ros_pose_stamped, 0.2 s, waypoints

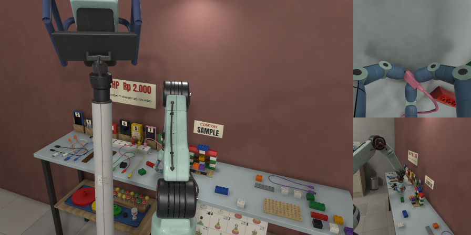R 483 132 12, 5 12 -99, 38 92 13, 17, tips 0 -21 133, 13 5 129, -13 6 129. Base. Camera -644 -75 829, 91 12 -39, 14 -99 4
pose: {position: {x: 0.4834, y: 0.1319, z: 0.0125}, orientation: {x: 0.193, y: 0.979, z: 0.063, w: 0.015}}
gripper: {position: 0.0171}
thumb: {thumb_x: 0.0000, thumb_y: -0.0210, thumb_z: 0.1331}
index: {index_x: 0.0131, index_y: 0.0049, index_z: 0.1289}
middle: {middle_x: -0.0134, middle_y: 0.0056, middle_z: 0.1294}
base: {forward: 0.0000, left: 0.0000, turn_left: 0.000}

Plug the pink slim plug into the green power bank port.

pose: {position: {x: 0.4834, y: 0.1319, z: 0.0095}, orientation: {x: 0.193, y: 0.979, z: 0.063, w: 0.015}}
gripper: {position: 0.0191}
thumb: {thumb_x: 0.0000, thumb_y: -0.0231, thumb_z: 0.1331}
index: {index_x: 0.0134, index_y: 0.0060, index_z: 0.1290}
middle: {middle_x: -0.0136, middle_y: 0.0065, middle_z: 0.1294}
